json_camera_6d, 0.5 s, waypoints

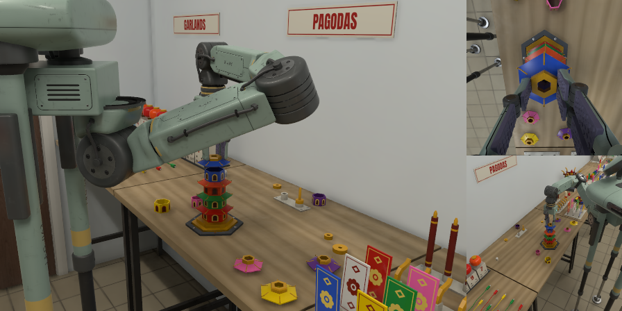R -51 -10 1140, -1 96 27, 84 -14 53, 35. Base. Camera 507, 1 -96 -27
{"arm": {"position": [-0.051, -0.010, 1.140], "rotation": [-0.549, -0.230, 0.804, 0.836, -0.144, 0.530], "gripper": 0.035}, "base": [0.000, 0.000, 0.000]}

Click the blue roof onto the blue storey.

{"arm": {"position": [-0.049, 0.010, 1.148], "rotation": [-0.556, -0.228, 0.799, 0.831, -0.146, 0.537], "gripper": 0.000}, "base": [0.000, 0.000, 0.000]}
